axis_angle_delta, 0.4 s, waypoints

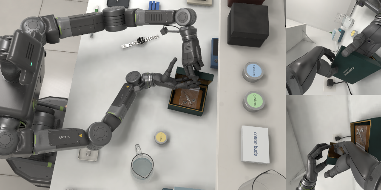R 683 174 911, 60 48 64, 79 -50 -36, 96, tips 15 -6 124, 22 115 120, 4 131 118, -17 145 97, -28 100 104. L 729 158 923, 50 -32 -81, 17 95 -27, 25, tips 15 -30 123, 24 -70 126, 7 -70 124, -10 -43 56, -22 -42 51. Camera 566 -466 2124, -3 39 -92, 99 10 1

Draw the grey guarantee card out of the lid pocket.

right position: 0.0 -0.3 -0.3; rotation: -0.99 0.15 0.00 3.1; gripper: 9.6; thumb: 0.0 0.0 0.0; index: 0.0 0.4 -0.3; middle: 0.0 -0.1 0.0; ring: -0.1 0.0 0.0; little: 0.0 0.0 0.0
left position: 0.0 -0.1 -0.5; rotation: 0.14 0.94 0.30 0.5; gripper: 1.0; thumb: 0.6 -0.9 -0.2; index: -0.2 1.0 -0.3; middle: -0.1 0.1 0.1; ring: 0.0 0.0 0.0; little: 0.1 0.1 0.0
